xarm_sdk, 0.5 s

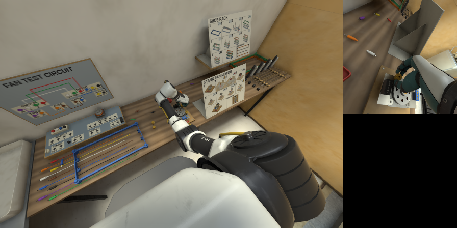R 490 -367 894, -1 0 -100, -20 -98 0, 18, tips 15 30 124, 24 63 125, 6 63 125, -10 41 59, -22 40 54. Base. Head -29 55. Camera 55 -37 1553, 50 -28 -82, -49 -87 0
arm.set_servo_cartesian([490.5, -366.9, 893.7, -179.9, 0.4, -11.6])
arm.set_gripper_position(157)
arm.move_thumb(15.1, 30.5, 124.1)
arm.move_index(23.8, 63.1, 125.1)
arm.move_middle(6.0, 63.3, 125.0)
arm.move_ring(-9.8, 41.1, 59.0)
arm.move_little(-21.6, 39.7, 53.7)
base.move(0.0, 0.0, 0.0)
head.move(-29.1, 54.9)

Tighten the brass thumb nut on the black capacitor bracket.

arm.set_servo_cartesian([488.3, -367.5, 893.8, -179.8, 0.0, 56.8])
arm.set_gripper_position(194)
arm.move_thumb(15.0, 28.8, 124.0)
arm.move_index(23.7, 65.1, 125.1)
arm.move_middle(6.0, 65.7, 124.8)
arm.move_ring(-9.8, 40.0, 63.0)
arm.move_little(-20.6, 38.7, 57.7)
base.move(0.0, 0.1, 0.0)
